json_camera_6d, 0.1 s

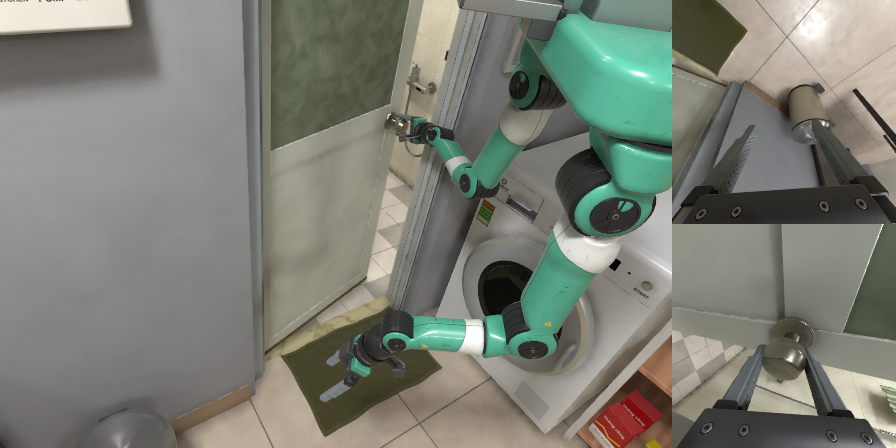R 223 -348 1528, -40 -35 85, -2 -92 -39, 52. L -16 352 990, -56 59 58, -15 62 -77, 80. Base. Camera 1538, 10 -77 -63
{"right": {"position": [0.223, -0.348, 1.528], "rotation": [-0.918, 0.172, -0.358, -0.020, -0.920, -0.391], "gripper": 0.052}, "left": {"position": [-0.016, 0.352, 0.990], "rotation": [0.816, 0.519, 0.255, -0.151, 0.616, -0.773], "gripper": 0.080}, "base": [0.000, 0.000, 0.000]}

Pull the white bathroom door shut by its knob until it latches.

{"right": {"position": [0.259, -0.313, 1.490], "rotation": [-0.937, 0.144, -0.317, -0.005, -0.916, -0.402], "gripper": 0.042}, "left": {"position": [-0.016, 0.352, 0.990], "rotation": [0.815, 0.520, 0.255, -0.152, 0.617, -0.772], "gripper": 0.080}, "base": [0.000, 0.000, 0.000]}
